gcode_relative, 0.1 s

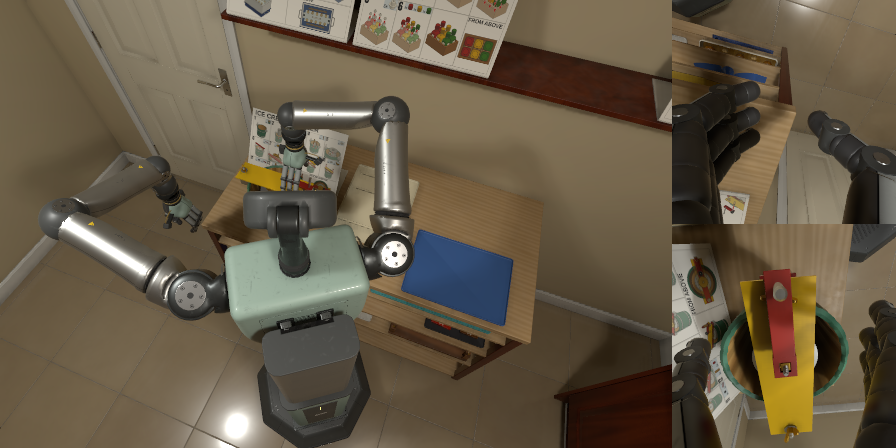R 526 -79 296, -5 0 -100, -83 56 4, 126, tips 0 -73 146, 23 75 147, 0 71 147, -23 75 146. L 507 340 171, 1 0 -100, 41 91 0, 40, tips 0 30 145, 23 -28 147, 0 -28 146, -23 -28 147. Base. Camera -310 22 1327, 51 -15 -85, -24 -97 3

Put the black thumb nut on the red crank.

T1 G91 G1 X-2.5 Y-2.2 Z-0.4 A0.0 B0.0 C-1.2 S126.1
T1 M100 (thumb) 0.0 1.8 0.3
T1 M100 (index) 0.0 -1.9 -0.4
T1 M100 (middle) 0.0 -2.4 0.5
T1 M100 (ring) 0.0 -1.7 0.4
T2 G91 G1 X0.0 Y0.0 Z0.0 A0.0 B0.0 C0.0 S39.9
